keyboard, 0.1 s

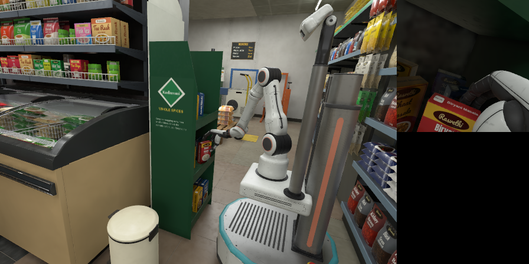R 96 516 1419, -46 88 12, -55 -39 74, 64, tips 21 24 176, 34 109 178, 9 109 178, -14 57 94, -30 56 85. Camera 1093, 1 28 96, 100 -5 0

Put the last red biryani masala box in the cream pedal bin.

> x10
